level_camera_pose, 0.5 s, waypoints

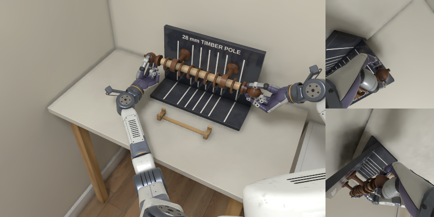R 292 685 766, -87 1 49, 7 99 12, 22, tips 15 28 124, 24 64 125, 6 65 124, -10 43 56, -22 41 51. L -60 690 962, 34 -72 60, -36 -70 -62, 36, tips 15 -21 124, 24 -72 125, 7 -72 125, -10 -43 56, -22 -41 51. Base. Camera 866, -1 71 70, 100 2 0
R573671441413501549507599512022t500500500i500500500m500500500r500500500l500500500 L485672490534428560464430438036t500500500i500500500m500500500r500500500l500500500 B500500500

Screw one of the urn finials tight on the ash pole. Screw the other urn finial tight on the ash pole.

R573671441413500549522589540028t500497500i500503500m500504500 L485672490545455577476411461043t500503500i500498500m500496500
